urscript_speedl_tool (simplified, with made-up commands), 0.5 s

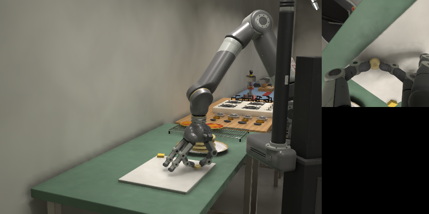R 146 484 1428, -2 100 -1, -94 -2 -33, 21, tips 0 -24 158, 30 120 161, 0 20 160, -30 119 161. Base. Camera 510, 0 17 99, 100 -1 0

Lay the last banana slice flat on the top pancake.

speedl(in_tool([-0.085, -0.058, -0.074, 0.00, 0.00, -0.01]), a=5)
rq_move(225)
set_thumb([0.000, 0.000, 0.000])
set_index([0.000, 0.007, -0.005])
set_middle([0.000, 0.000, 0.000])
set_ring([0.000, 0.000, 0.000])
set_base([0.000, 0.000, 0.000])
